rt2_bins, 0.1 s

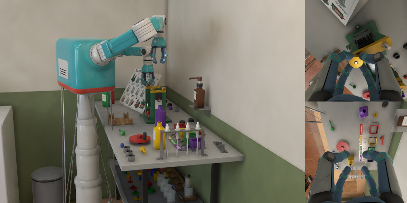R 306 -351 418, -1 0 -100, 48 -88 0, 41, tips 0 -27 124, 27 0 123, 0 27 123, -27 0 123. L 451 50 222, 0 0 -100, 100 1 0, 23, tips 0 17 122, 17 0 123, 0 -19 123, -19 0 123. Base. Camera -753 -2230 646, 47 86 -21, 88 -48 0

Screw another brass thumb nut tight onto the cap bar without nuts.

0 128 128 128 128 128 128 173 128 128 128 128 128 128 128 128 128 128 128 128 128 128 128 128 128 82 239 128 127 127 126 128 126 128 130 126 130 128 126 128 128 128
